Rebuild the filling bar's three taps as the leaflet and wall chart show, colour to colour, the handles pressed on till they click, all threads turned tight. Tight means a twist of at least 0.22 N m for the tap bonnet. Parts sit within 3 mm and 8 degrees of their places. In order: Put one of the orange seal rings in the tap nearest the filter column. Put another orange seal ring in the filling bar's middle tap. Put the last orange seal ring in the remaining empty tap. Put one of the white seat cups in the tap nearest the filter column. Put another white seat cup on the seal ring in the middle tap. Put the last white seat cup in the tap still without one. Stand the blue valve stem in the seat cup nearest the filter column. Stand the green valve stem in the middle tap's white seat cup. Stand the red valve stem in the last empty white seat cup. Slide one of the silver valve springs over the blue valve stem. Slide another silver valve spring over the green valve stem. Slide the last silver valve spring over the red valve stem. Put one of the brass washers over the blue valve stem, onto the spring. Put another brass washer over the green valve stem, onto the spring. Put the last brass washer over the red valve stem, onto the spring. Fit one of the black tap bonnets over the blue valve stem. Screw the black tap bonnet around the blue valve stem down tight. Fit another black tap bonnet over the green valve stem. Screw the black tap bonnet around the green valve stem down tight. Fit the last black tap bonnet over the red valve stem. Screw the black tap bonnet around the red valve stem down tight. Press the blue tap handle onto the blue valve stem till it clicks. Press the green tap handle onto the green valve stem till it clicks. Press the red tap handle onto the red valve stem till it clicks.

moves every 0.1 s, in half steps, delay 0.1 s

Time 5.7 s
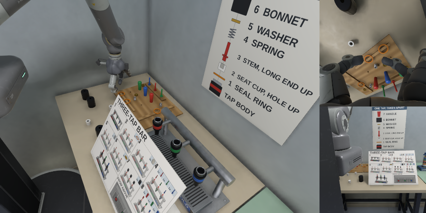C540 R454653468499600499518501598047t500464658i530624657m500534660r470624657e438507410

R510524533
R505510514
R502502502
hold
hold
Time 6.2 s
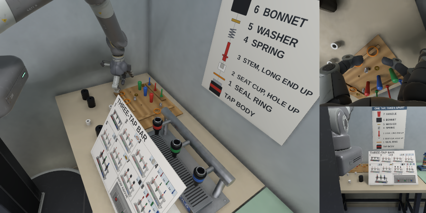C540 R456659477500600499519501598047t500464658i530624657m500534660r470624657e439514416

hold
hold
hold
R502500498
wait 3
R500516500
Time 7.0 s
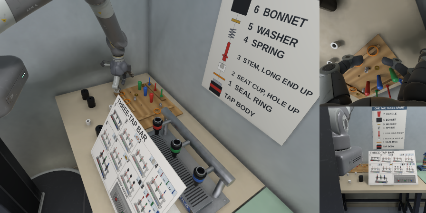C540 R456659477500600500519500598047t500464658i530624657m500534660r470624657e439514415

R500534500
R500544500
R500542502
R498532500
R500522498
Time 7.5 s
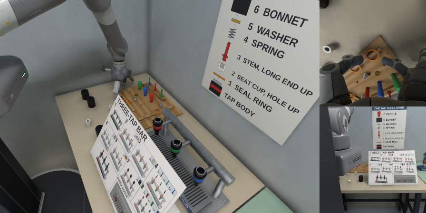C540 R456668477500600500519500598047t500464658i530624657m500534660r470624657e440520418

R502510500
hold
hold
Rt500503500m500496500
Rt500509500m500495500
hold
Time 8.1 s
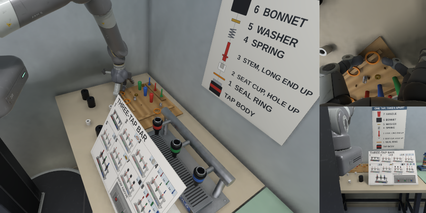C540 R456671477500600500519500598046t500464658i530624657m500533660r470624657e441523419

Rt500506500m500495500
Rt500503500m500495500
Rt500499499i500499501m500498499r500499501
Rt500501499i500493506m500496498r500493506
hold
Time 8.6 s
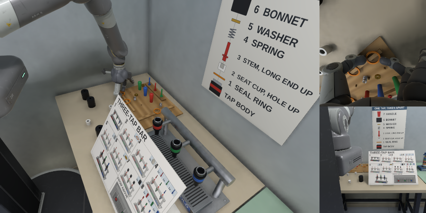C540 R456670477500600500519500598034t500471658i530624657m500528660r470624657e441522419

Rt500503499i500492506m500496499r500492506
Ri500492506r500492506
Ri500492506r500492506
Ri500492505r500492505
R500492500i500492505r500492505
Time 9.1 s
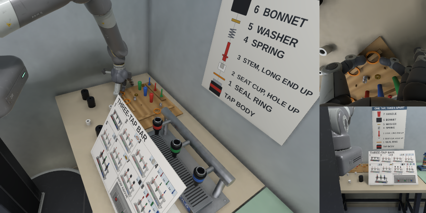C540 R456671477500600500519500598034t500471658i530613666m500527659r470613666e441522419

R500480500500502500500i500492505r500492505
R500464498502504500500t500503499i500492504r500492504
R502450494500508500500
R509430485500514500500
R516414475500520500500
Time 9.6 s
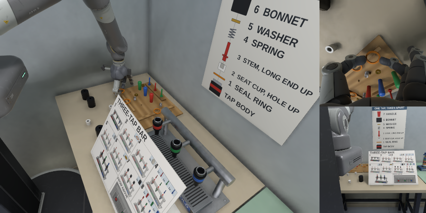C540 R456663476500600500523500597034t500471658i530600673m500527660r470600673e439516417

R525412458500524500500
R530418446498526502500
R536428435498530502500
R541436429500532502500
R545444423500534502500e494460436
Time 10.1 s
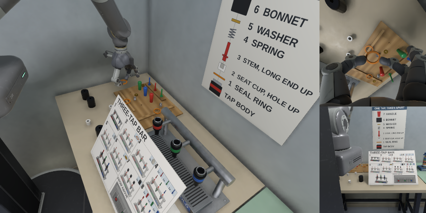C540 R463640464501600501545499589034t500471658i530600673m500527660r470600673e435498403

R549450418498534500500e492466440
R548458416498536500500
R548464416500538502500
R550468412500538502500
R552472410498540500500
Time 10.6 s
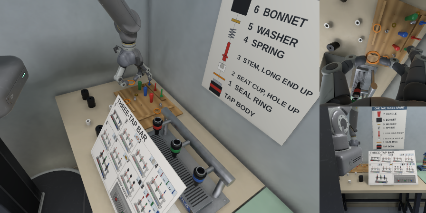C540 R476627442500600501573499569034t500471658i530600673m500527660r470600673e432488386

R552476412498542500500
R552478414500542500500
R552482410500542500500
R552486408498542502500
R552488410498540500500
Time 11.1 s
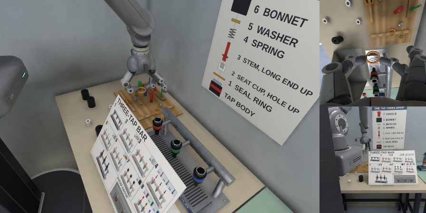C540 R491620416501600501594499534034t500471658i530600673m500527660r470600673e430484375

R552490410500540500500
R554492408500542500500
R554496408500542500500e516514467
R552498410500540500500e518516467
R552500410498538498500e518518471
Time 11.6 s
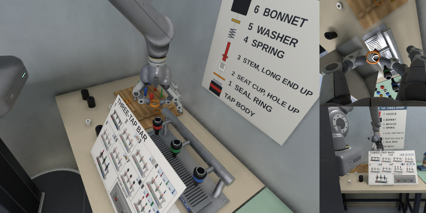C540 R506618391500600500600500494034t500471658i530600673m500527660r470600673e433487367

R552502408498538498500e520522473
R552504410500538500500
R552506408500536500500
R552508408500534498500
R552512410500532498500
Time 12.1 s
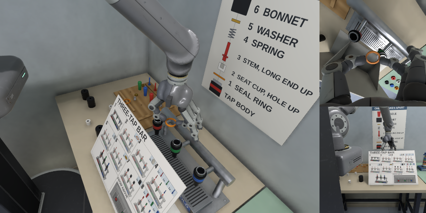C540 R520619366500600500591500458034t500471658i530600673m500527660r470600673e439494358

R552514410500530498500
R552518410500526498500
R550522412498524500500
R547524421498522500500
R540522433500516498500
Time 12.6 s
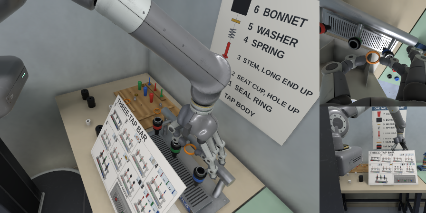C540 R535623340499600500576500435033t500471658i530600673m500527660r470600673e448508350

R527516452500510498500
R514510473500506498500
R507506489
hold
hold
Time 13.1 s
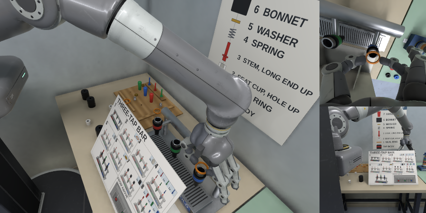C540 R541627329500600500569500428033t500471658i530600673m500527660r470600673e453518346

hold
hold
hold
hold
R500508502498500500500
R500516504496500500500
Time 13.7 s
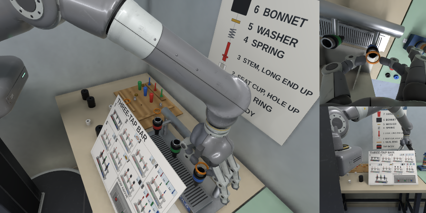C540 R542627329500600500569500428033t500471658i530600673m500527660r470600673e453518346

R498520504496500500500
R498520502
R500518500
R500516500
R500508500
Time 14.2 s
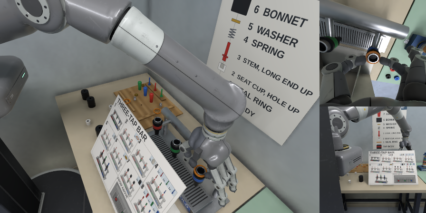C540 R541633329500600498569498428034t500471658i530600673m500528660r470600673e454520347

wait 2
R500500500
Rt500502499
Rt500501500m500499500
Rt500499500m500501500
Rt500498500m500502500
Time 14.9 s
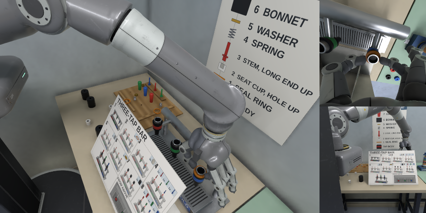C540 R541633330500600498569498428034t500471658i530600673m500528660r470600673e454521347

Rt500496500m500504500
Rt500493500i500510494m500505500r500510494
Ri500517490r500517490
Rt500496500i500518489m500503500r500518489
Ri500514490r500514490
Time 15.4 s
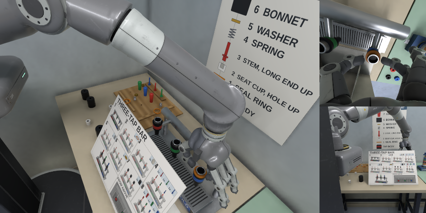C540 R541633330500600498569498428044t500466658i530608669m500532660r470608669e454521347

Ri500509493r500509493
R500498500i500506495r500506495
R500482500
R500466506
R502460528i500501499r500501499
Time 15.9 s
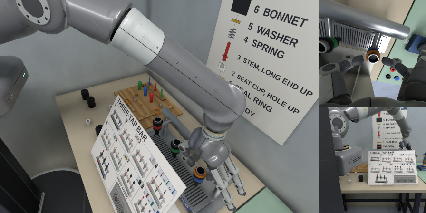C540 R542632329500600498569498428047t500464658i530623658m500534660r470624658e454520347

R506466556
R508480582
R505492600500498500500e501488540
R501502606
R499506604500498500500
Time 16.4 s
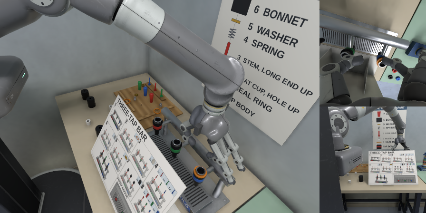C540 R543625347500600498570498428047t500464658i530624657m500534660r470624657e453515355

R495512605
R489516605502498500500
R485518603502496500500
R481520600
R477524600500498500500
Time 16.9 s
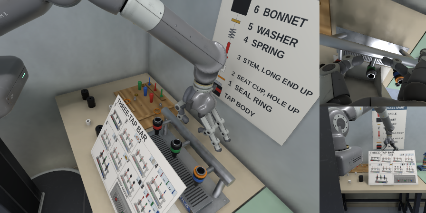C540 R541628376500600498571499430047t500464658i530624657m500534660r470624657e453514369

R473524600502498500500
R469526598502496500500
R464528595
R460532593500498500500e495504540
R456534591502498500500
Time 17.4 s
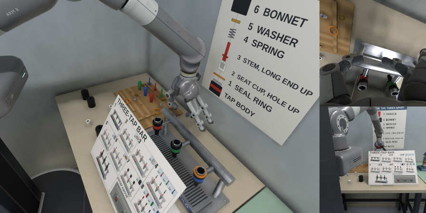C540 R533636404500600499573499431047t500464658i530624657m500534660r470624657e452514383

R456536585502498500500
R452536586
R450540584500498500500
R447546578500496500500
R451550568
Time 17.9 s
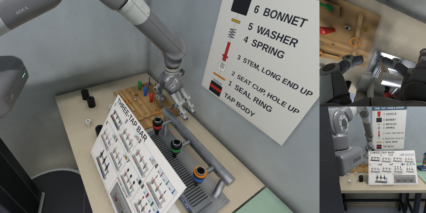C540 R520646428500600499574499433047t500464658i530624657m500534660r470624657e449516396

R458550557502498500500
R472542536
R487532517
R496516504
R498506500
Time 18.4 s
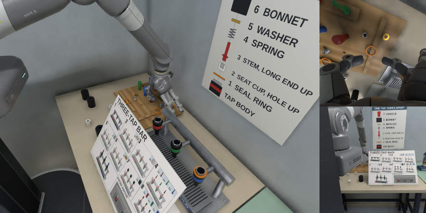C540 R510658441500600499575499434047t500464658i530624657m500534660r470624657e448521404

hold
hold
hold
R498516498
R496534498
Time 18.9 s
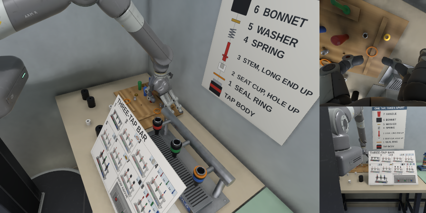C540 R510659441500600500575500434047t500464658i530624657m500534660r470624657e449522404

R498544500
R500544500
R500534500502500500500
R498522500
R500510498
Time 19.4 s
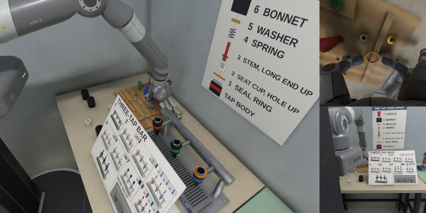C540 R510670441500600500575500434047t500464658i530624657m500534660r470624657e451529406

hold
hold
Rt500503500m500496500
Rt500509500m500495500
hold
Rt500506500m500495500
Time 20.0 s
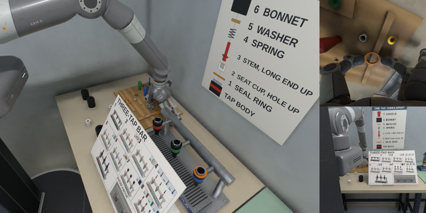C540 R510671441500600501575500434039t500468658i530624657m500530660r470624657e451530405

Rt500503500m500495500
R500500500t500499499i500499501m500497499r500499501
Rt500500499i500493506m500496498r500493506
Rt500501499
Rt500503499i500492506m500496499r500492506
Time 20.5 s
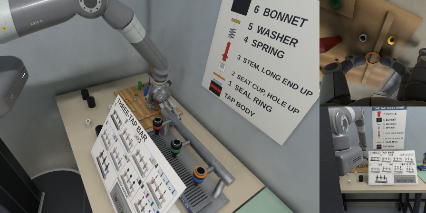C540 R510671441500600501575500434034t500470657i530621660m500528659r470621660e451530405

Ri500492506r500492506
Ri500492506r500492506
R500498500i500492505m500496499r500492505
R500492500i500492505r500492505
R502482500t500503499i500492505m500496499r500492505
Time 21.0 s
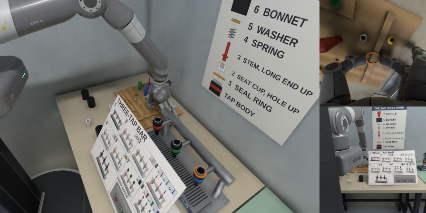C540 R509670441500600501575500434033t500471658i530609669m500527660r470609669e451530405

R508470495500504500500i500492504r500492504
R517458489500506500500
R536446475500510500500
R554440464500516500500
R563438456500520500500
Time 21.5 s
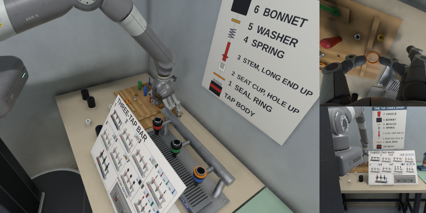C540 R516659437501600501571500429033t500471658i530600673m500527660r470600673e450524403

R565442449500524502500e512498469
R564444443500526502500e514502467
R562444438500528500500e512500467
R556446434500528500500e508496467
R549446428500530500500e508494467
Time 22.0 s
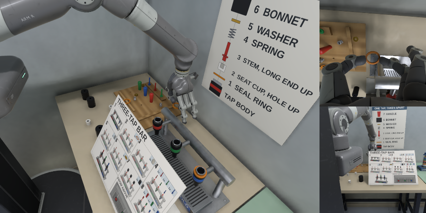C540 R533643422500600501551501414033t500471658i530600673m500527660r470600673e453523394

R541446423500532500500e506490468
R532448418500532500500e502484466
R522450414500530500500e497476462
R510454411498530500500e493470462
R498458406498530500500
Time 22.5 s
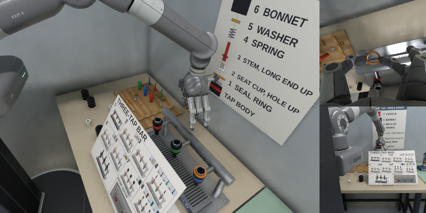C540 R542629399500600501523501403033t500471658i530600673m500527660r470600673e454519385

R485462405500530500500
R474468408500528500500
R464476408500526500500
R456488409500526502500
R450498413500524502500
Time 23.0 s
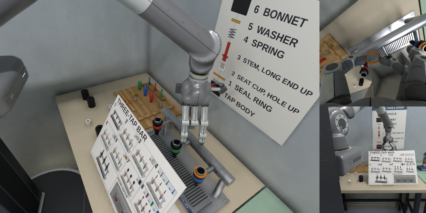C540 R536620373501600501495501400033t500471658i530600673m500527660r470600673e448506374

R451516427500518500500
R458530443498514500500
R474534466498510502500
R491530487500506502500
R498518498
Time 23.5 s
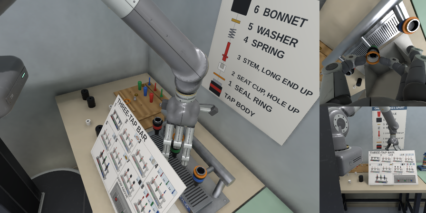C540 R525626357501600501481501402033t500471658i530600673m500527660r470600673e444499367

hold
hold
hold
R500500500
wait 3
R498508500496500500500
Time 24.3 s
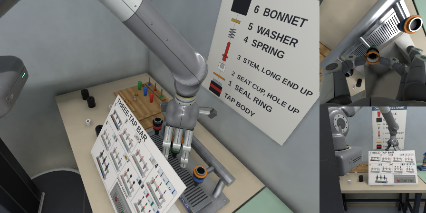C540 R525627357500600501480501402033t500471658i530600673m500527660r470600673e445501367

R496516500492500503500
R498520502
R500520500
R498518498
R498514500
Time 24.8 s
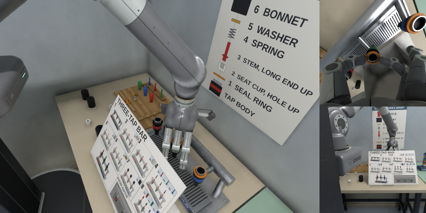C540 R525631357499600497480497402033t500471658i530600673m500527660r470600673e447503369

R500510500498500500500
R500504500
hold
hold
hold
hold
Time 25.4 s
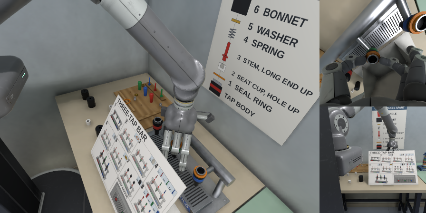C540 R525634357499600496480496402033t500471658i530600673m500527660r470600673e448504370

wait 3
Rt500502499m500498499
Rt500499500m500499500
Rt500498500m500502500
Rt500497500m500503500
Rt500495500i500502499m500505500r500502499
Rt500494500i500512493m500506500r500512493
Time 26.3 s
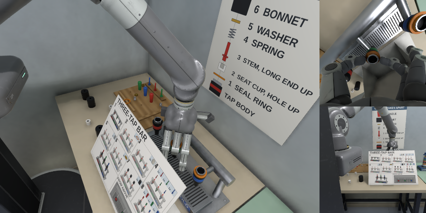C540 R525634357499600496480496402037t500469658i530600673m500529660r470600673e448504370

Ri500515491r500515491
Ri500515491r500515491
Ri500511492r500511492
Ri500510493r500510493
R498490502i500507494r500507494
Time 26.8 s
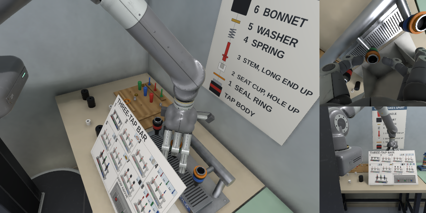C540 R525634357499600496480496402047t500464657i530618662m500534660r470618662e448504370

R498474504i500505496r500505496
R497462520500496500500
R493458549502492500500
R487462575502488502500
R482466593500482502500e476474532
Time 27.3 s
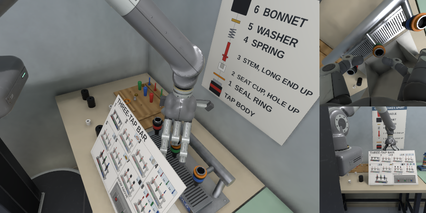C540 R523625365500600497484497401047t500464658i530625657m500534660r470625657e444499372

R477474602500480500500
R473484604500478500500
R469494604500476502500
R465504605502474502500
R459510601502472502500
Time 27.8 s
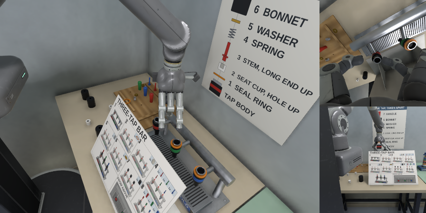C540 R516621394500600497506497400047t500464658i530625657m500534660r470625657e438493383

R457514597502470500500
R452520595502470500500
R448526594502470500500
R444530590500470500500e492504531
R442534586500470500500e494506530
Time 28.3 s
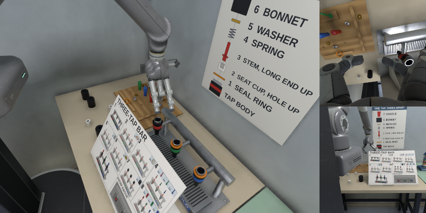C540 R503626421500600498534498406047t500464658i530625657m500534660r470625657e434492393

R442538582502472500500
R437540578502472502500
R435542575502472500500
R433546571502474500500
R431552569502476500500
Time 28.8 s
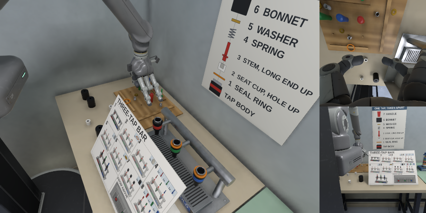C540 R485638443500600499559499419047t500464658i530625657m500534660r470625657e432495403

R432556565502478500500
R436560557502480500500
R443562548502482500500
R458558533500488500500
R477546518500494500500
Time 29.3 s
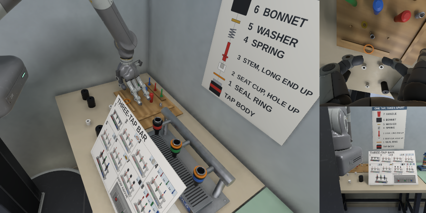C540 R468654459500600500573500432047t500464658i530625657m500534660r470625657e430503416

R490526507502496500500
R498508500
hold
R500500500
hold
hold
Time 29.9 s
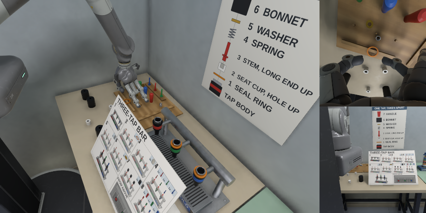C540 R466659460500600500575500434047t500464658i530625657m500534660r470625657e431507420

hold
R500516498
R500534496
R500544498
R500542500
R500532498500500498500
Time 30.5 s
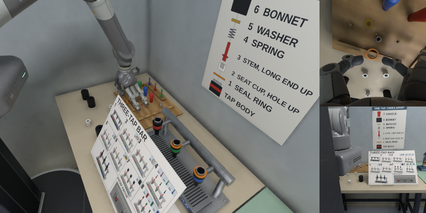C540 R466665460500600500575500434047t500464658i530625657m500534660r470625657e433511421

R500520498
R500508500
hold
R500500500
Rt500507500m500495500
Rt500509500
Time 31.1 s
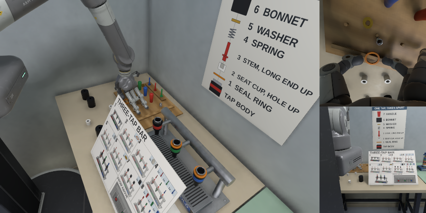C540 R466670460501600500575500434047t500464658i530625657m500534660r470625657e433515423

hold
Rm500495500
Rm500495500
Rt500499500i500499501m500498500r500499501
Rt500500499i500494505m500496498r500494505
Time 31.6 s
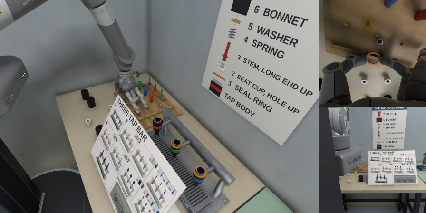C540 R466670460501600500575500434034t500472658i530625657m500529660r470625657e433515423

Ri500493506r500493506
Rt500503499i500493506m500495499r500493506
Ri500492506m500496499r500492506
Ri500492506r500492506
Ri500492505r500492505
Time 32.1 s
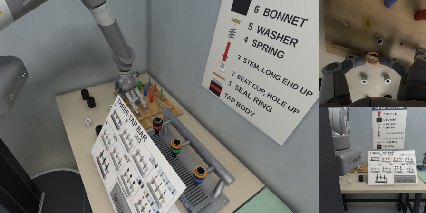C540 R466670460501600500575500434033t500471658i530616664m500527659r470616664e433515423

Ri500493505r500493505
R500496500i500494504r500494504
R500488500i500494503r500494503
R500474498500502500500i500498501r500498501
R502460498500506500500i500498501r500498501
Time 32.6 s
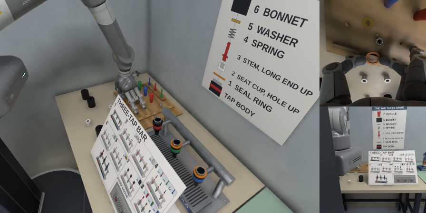C540 R466669460500600500575500434033t500471658i530605671m500527660r470605671e433514423

R505442490500510500500i500497502r500496502e490458475
R510424477500516500500i500497502r500497502
R522414464500520500500
R529416452498524502500r500498501
R534424442498528502500i500500499r500499500
